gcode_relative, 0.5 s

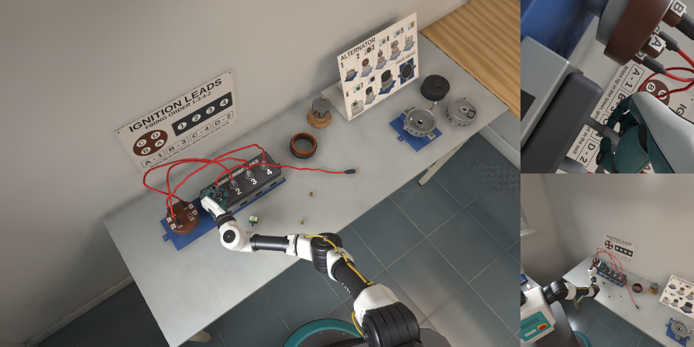R 319 -776 134, -41 -90 -14, 91 -42 0, 3, tips 17 33 107, 19 57 107, 7 45 62, -10 43 56, -22 42 51. Base. Camera 294 -216 1374, -10 -42 -90, -97 24 -1

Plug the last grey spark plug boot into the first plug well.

G91 G1 X-1.1 Y-0.2 Z0.8 A0.0 B0.0 C0.0 S0.0
M100 (thumb) -0.1 1.0 -0.9
M100 (index) -1.0 -0.2 0.0
